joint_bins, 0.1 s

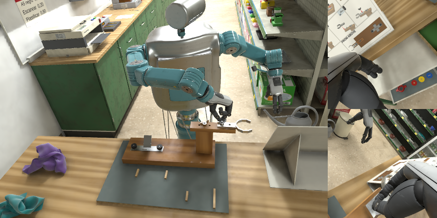R joints 110 -1 -87 48 121 -72 -47, 561 86 216, 0 0 -100, -8 100 0, 0, tips 16 42 122, 17 52 123, 7 45 65. L joints -19 51 42 144 61 -93 23, 330 388 82, -13 0 -99, -99 0 13, 96, tips 15 12 123, 21 -106 124, 4 -106 125. Torso joints 242. Base. Camera 1286 -90 812, -81 -4 -58, 5 99 -13

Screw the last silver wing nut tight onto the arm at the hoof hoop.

129 126 129 125 128 126 128 0 128 131 126 128 126 126 128 128 128 128 128 128 128 128 128 128 255 128 128 128 128 128 128 128 128 128 128 128 128 128
